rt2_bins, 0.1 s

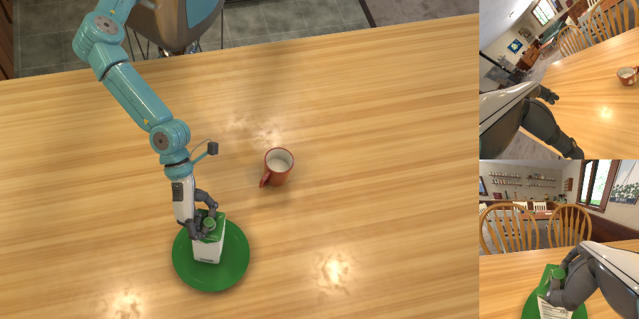R 601 -666 194, 61 13 -78, 22 -98 1, 12, tips 19 28 106, 17 65 107, 6 44 63. L 465 -76 397, 0 0 -100, -100 0 0, 96, tips 15 12 123, 21 -106 124, 4 -106 125. Camera 818 -988 1246, -21 42 -88, 84 53 5

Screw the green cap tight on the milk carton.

0 128 127 128 127 126 116 255 128 128 128 128 128 128 128 128 128 128 128 128 128 128 128 0 128 128 128 128 128 128 128 128 128
